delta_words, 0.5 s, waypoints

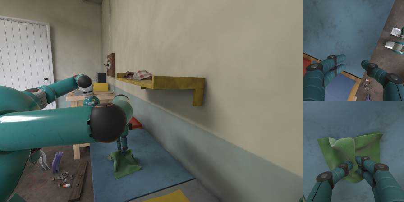R -120 365 635, 4 100 1, -42 1 91, 0, tips 0 -9 147, 12 6 148, -12 7 149. L -311 287 836, 24 97 10, -75 24 -61, 32, tips 0 25 145, 12 -24 147, -12 -24 147. Base. Camera 427, 1 18 98, 100 -4 0

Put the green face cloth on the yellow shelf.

R left 26 up 97 near 11 tipaway 14 cw 27 tipright 16t500518491i500488494m500484493 L right 0 open 1t500500500i500500500m500500500
